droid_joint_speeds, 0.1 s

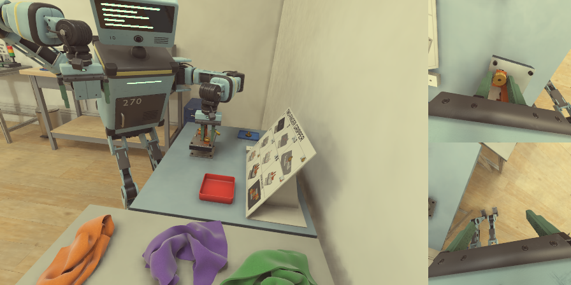R joints 11 135 35 115 133 -81 42, 407 -288 293, 0 0 -100, 0 -100 0, 110. L joints 119 34 -89 100 91 -91 26, 511 142 103, 0 0 -100, -65 -76 0, 32. Torso joints 387. Base. Camera 1234 -396 531, -70 56 -45, 60 80 7

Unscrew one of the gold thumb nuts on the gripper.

[0.00, 0.00, 0.00, 0.00, 0.00, 0.00, 0.00, 0.00, 0.04, -0.01, -0.05, -0.02, 0.05, 0.04, -1.70, 0.71, 0.000, 0.000, 0.000, 0.00]
